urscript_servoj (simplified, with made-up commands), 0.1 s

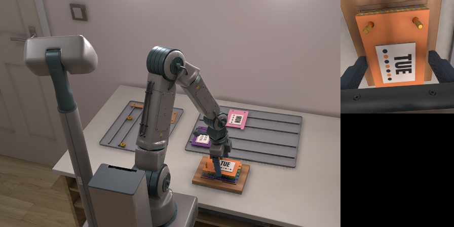R joints 2 22 -26 136 11 21 56, 375 -172 69, 2 -11 -99, 100 -4 2, 96. Torso joints 499. Base. Camera -898 -452 1285, 75 28 -59, 31 -95 -6
servoj([0.0427, 0.3792, -0.4469, 2.3709, 0.1962, 0.3641, 0.9759])
rq_move(33)
set_torso([0.499])
set_base([0.000, 0.000, 0.0000])

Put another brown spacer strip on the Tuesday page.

servoj([0.0199, 0.3527, -0.4715, 2.3681, 0.1757, 0.3932, 0.9921])
